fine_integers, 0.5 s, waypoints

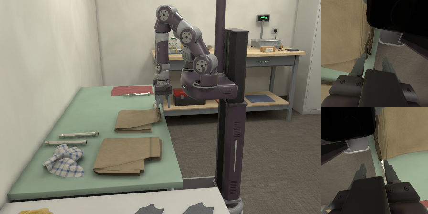R 270 -72 249, 1 1 -100, 100 1 1, 52. L 268 59 242, 0 1 -100, -100 1 0, 50. Base. Camera 387 1591 759, -6 -94 -32, -100 7 -2
26998,-7153,24880,22127,22259,260,5246,26768,5942,24224,-22069,22280,129,5037,0,0,0

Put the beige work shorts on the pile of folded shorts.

31287,-7070,24952,22089,22240,257,5647,31256,7763,24302,-22072,22284,140,5437,17,0,0
